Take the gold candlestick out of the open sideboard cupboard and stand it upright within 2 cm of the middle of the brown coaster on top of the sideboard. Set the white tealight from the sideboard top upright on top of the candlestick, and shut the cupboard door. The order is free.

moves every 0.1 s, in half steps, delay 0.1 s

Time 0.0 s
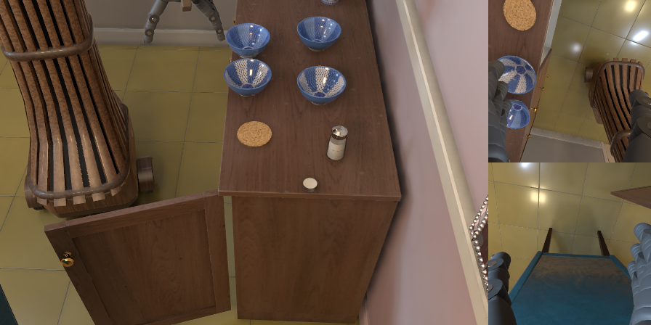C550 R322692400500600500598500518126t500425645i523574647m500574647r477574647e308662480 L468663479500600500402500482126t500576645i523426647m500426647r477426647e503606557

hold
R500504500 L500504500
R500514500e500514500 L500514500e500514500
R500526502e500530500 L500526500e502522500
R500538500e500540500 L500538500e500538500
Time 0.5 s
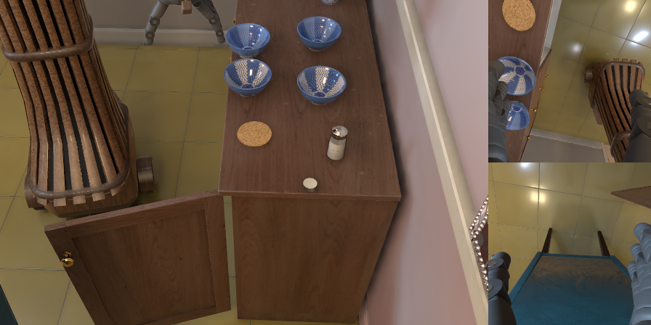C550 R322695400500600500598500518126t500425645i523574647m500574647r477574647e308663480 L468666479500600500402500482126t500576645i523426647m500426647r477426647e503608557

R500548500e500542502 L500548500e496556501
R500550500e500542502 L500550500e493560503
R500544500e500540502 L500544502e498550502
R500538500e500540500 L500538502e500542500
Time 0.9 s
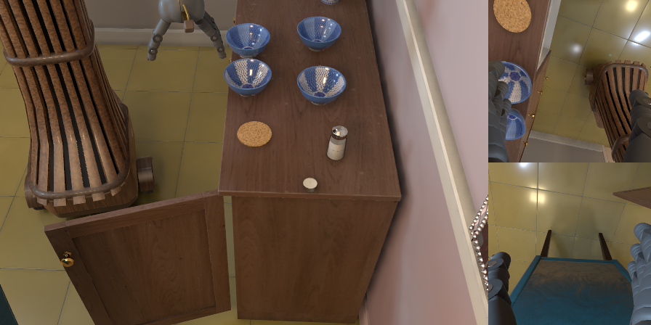C550 R322705400500600500598500518126t500425645i523574647m500574647r477574647e308672480 L468676479500600500402500482126t500576645i523426647m500426647r477426647e502619557

R500538502e500540500 L498538500e500540500
R500538502e500540500 L498538500e500540500
R500538500e500540500 L500538500e500538500
R500536500e500540498 L500536500e502536500
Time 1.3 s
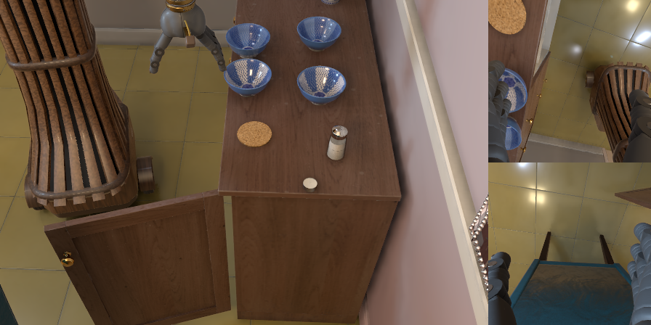C550 R322714400500600500598500518126t500425645i523574647m500574647r477574647e308681480 L468685479500600500402500482126t500576645i523426647m500426647r477426647e502629557

R500540500e500542500 L500540500e500540500
R500540500e500542500 L500540500e500542500
R500540500e500542500 L500540500e500540500
R500534500e500540498 L500534500e504528499
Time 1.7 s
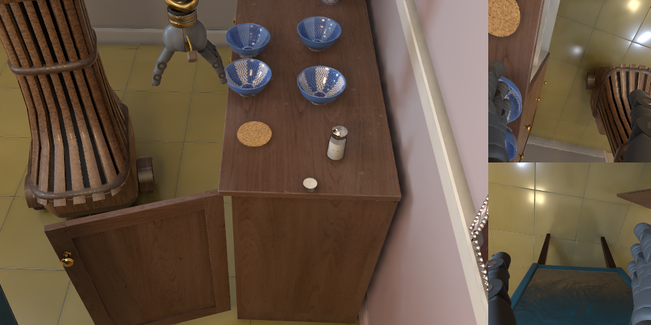C550 R322723400500600500598500518126t500425645i523574647m500574647r477574647e308690480 L468694479500600500402500482126t500576645i523426647m500426647r477426647e502637557

R500522502e500534498 L500522502e507512497
R500508500
R500500500
L500500500
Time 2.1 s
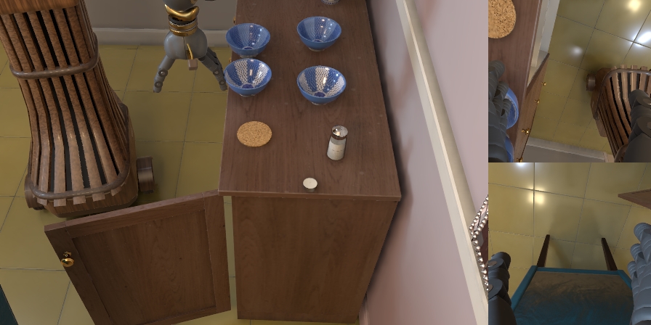C550 R323727399500600500598500518126t500425645i523574647m500574647r477574647e308696480 L468698479500600500402500482126t500576645i523426647m500426647r477426647e503641557

L500502500
hold
L498502500t500496500i500504500m500504500r500504500
L491516496494502501500t500488500i500512500m500512500r500512500
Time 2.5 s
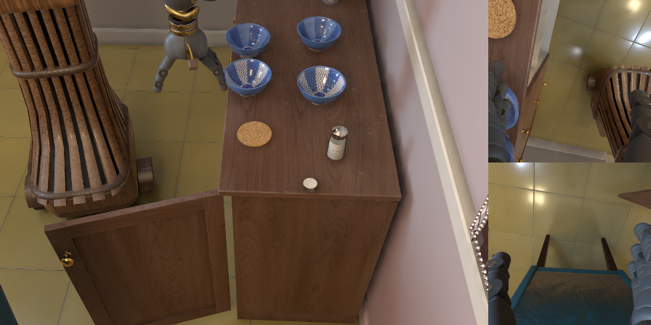C550 R323727400500600500598500518126t500425645i523574647m500574647r477574647e308696480 L468698479500600500402500482126t500576645i523426647m500426647r477426647e503641557

L481536492486504499500t500488500i500512500m500512500r500512500
L472560489478504500500t500490500i500511500m500511500r500511500
L462580483469506503500t500493500i500511500m500511500r500511500
L458592482463508503500t500494500i500511500m500511500r500511500
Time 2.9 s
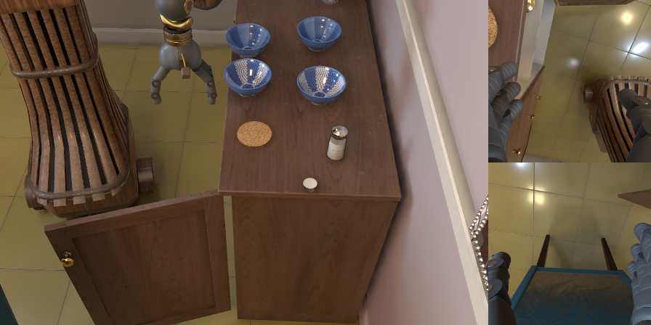C550 R322727400500600500598500518126t500425645i523574647m500574647r477574647e308696480 L463708476499599487401497485104t500563646i523441647m500441647r477441647e501647560

L458598482459506505500t500494500i500511500m500511500r500511500
L464602483457506504500t500493500i500504500m500504500r500504500
L472604485455504504500t500492499i500504500m500504500r500504500
L486604485451502501500t500491499i500503500m500503500r500503500
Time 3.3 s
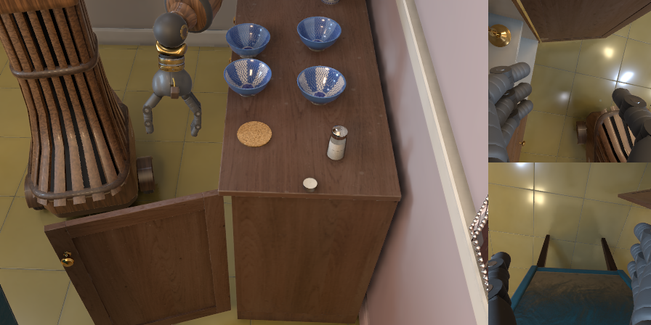C550 R323727400500600500598500518126t500425645i523574647m500574647r477574647e308696480 L455730471495591458401491492087t500556646i523451647m500451647r477451647e486667575

L502604486451500501500t500500499i500502500m500502500r500502500
L521600487452496497500t500492501i500507500m500507500r500507500
L539594487452492493500t500497500i500501500m500501500r500501500
L553588487453484489500t500493500i500503500m500503500r500503500
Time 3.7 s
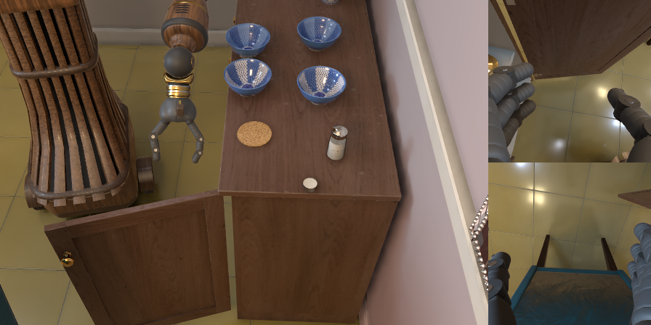C550 R322727400500600500598500518126t500425645i523574647m500574647r477574647e308696480 L457751468497570429401489494076t500550645i523456647m500456647r477456647e463682590

L563584487454478486500t500485498i500507499m500507499r500507499
L563572487460476485500t500500499i500499500m500499500r500499500
L565558489468472484500t500503500
L572552487472470485500i500495500m500495500r500495500
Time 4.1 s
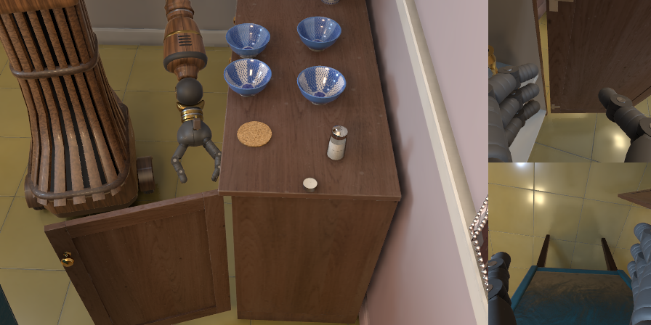C550 R322727400500600500598500518126t500425645i523574647m500574647r477574647e308696480 L470767465515544412402496481066t500542645i523458647m500458647r477458647e447692587

L586546485476466486500
L594536485482462489500
L596526485487460494500
L586516485492464497500
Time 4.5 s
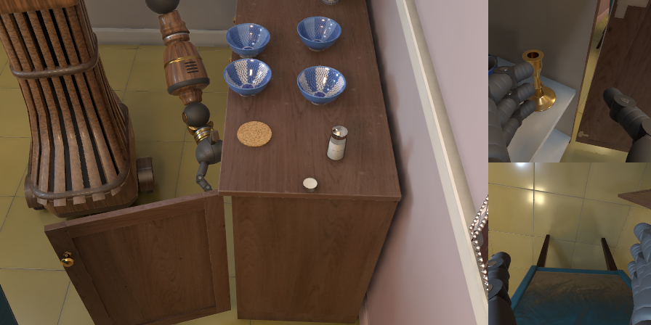C550 R323727400500600500598500518126t500425645i523574647m500574647r477574647e308696480 L489776462541527413410500457074t500546645i523455647m500455647r477455647e442701573

L563510489496474497500
L538504493498482500500
L517500495
hold
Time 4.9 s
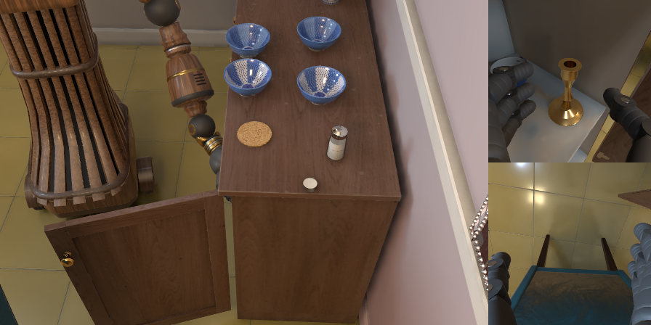C550 R323727400500600500598500518126t500425645i523574647m500574647r477574647e308696480 L500778461556524421418500443074t500547645i523454647m500454647r477454647e443703563

L502500500
hold
hold
L509508485t500495500i500505500m500505500r500505500
L515516472
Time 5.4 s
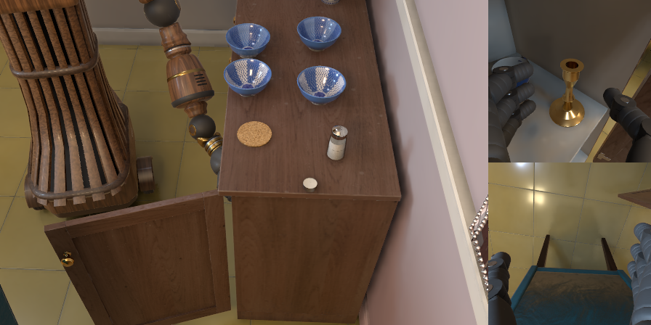C550 R322727400500600500598500518126t500425645i523574647m500574647r477574647e308696480 L501778460556524421418500442074t500546645i523455647m500455647r477455647e443703562

L519520465i500505500m500505500r500505500
L521522465t500496500i500505500m500505500r500505500
L520516469t500495500i500505500m500505500r500505500
L517510475i500505500m500505500r500505500
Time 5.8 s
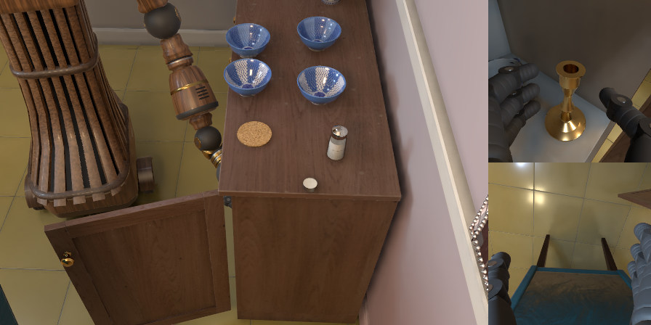C550 R323727400500600500598500518126t500425645i523574647m500574647r477574647e308696480 L505782453556524421418500442063t500541645i523461647m500461647r477461647e444704550

L513506482t500495500i500505500m500505500r500505500
L508504487t500495500i500505500m500505500r500505500
Lt500495500i500505500m500505500r500505500
Lt500495500i500505500m500505500r500505500
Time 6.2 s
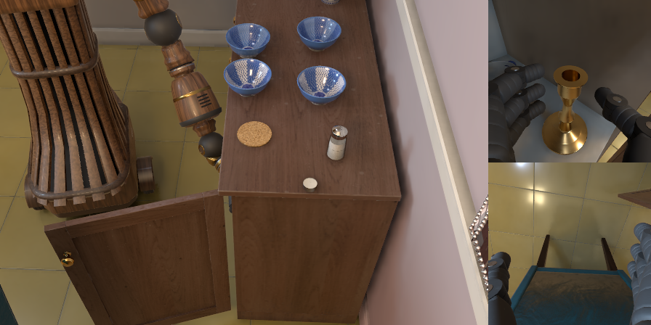C550 R323727400500600500598500518126t500425645i523574647m500574647r477574647e308696480 L508784449556524421418500442052t500536645i523467647m500467647r477467647e445704542

Lt500495500i500505500m500505500r500505500
L500500500t500495500i500505500m500505500r500505500
Lt500495500i500505500m500505500r500505500
Lt500494500i500505500m500505500r500505500
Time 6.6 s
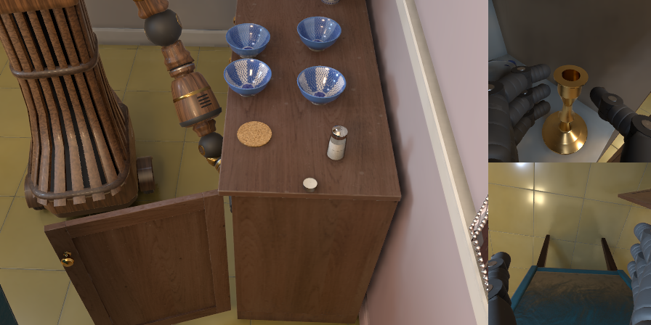C550 R322727400500600500598500518126t500425645i523574647m500574647r477574647e308696480 L508784449556524421418500442041t500531645i523472647m500472647r477472647e445704541

Lt500494500i500505500m500505500r500505500
Lt500494500i500505500m500505500r500505500
Lt500494500i500505500m500505500r500505500
Lt500497500i500499500m500499500r500505500
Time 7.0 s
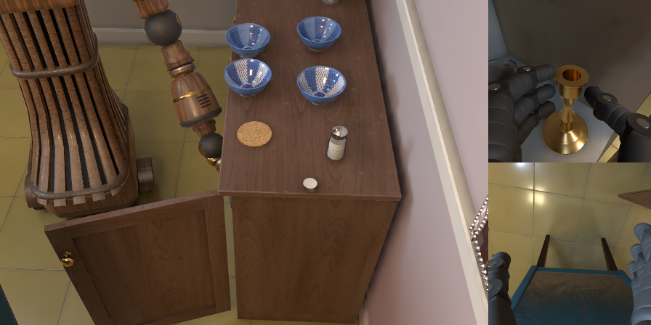C550 R323727400500600500598500518126t500425645i523574647m500574647r477574647e308696480 L508784449556524421418500442030t500525645i523477647m500477647r477478647e445704541

Lt500500499i500499500m500499500r500505500
Lr500505500
Lr500505500
Lr500505500
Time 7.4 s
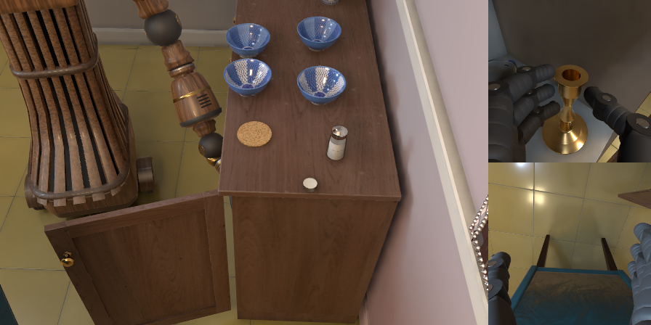C550 R323727400500600500598500518126t500425645i523574647m500574647r477574647e308696480 L508784449556524421418500442031t500525645i523476647m500476647r477484647e445704541

Lr500505500
L500498500t500498499i500502499m500502499r500501499
L500490502500500498500t500494499i500504499m500504499r500502499
L497482506
L497476508
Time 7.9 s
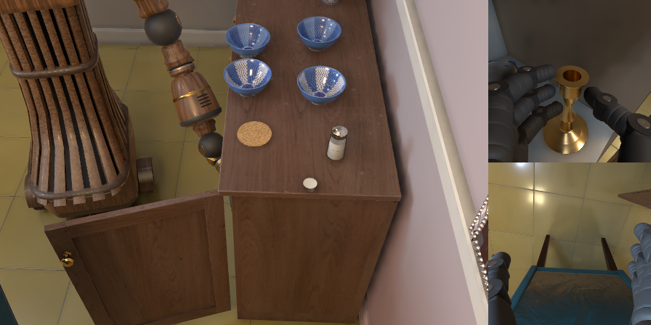C550 R323727400500600500598500518126t500425645i523574647m500574647r477574647e308696480 L508783449556524421418500442029t500524644i523478646m500477646r477487646e445704542

L497476506t500496499i500502499m500503499r500502499
L497486504i500502499r500503499
Li500502500m500502500
L500498500t500498500m500502500
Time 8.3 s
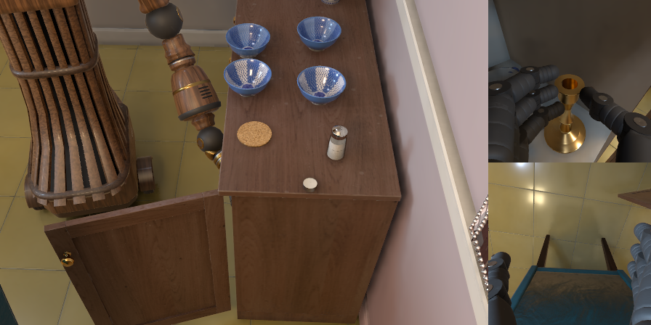C550 R322727400500600500598500518126t500425645i523574647m500574647r477574647e308696480 L507779450556524421418501442022t500520644i523481646m500480646r477489646e445704549

Lr500501500
hold
Lt500500499m500501500
Lt500501500i500499500m500499500r500499500
Lt500503500i500497500m500497500r500497500
Lt500504500i500495500m500496500r500496500
Lt500505500i500495500m500495500r500495500
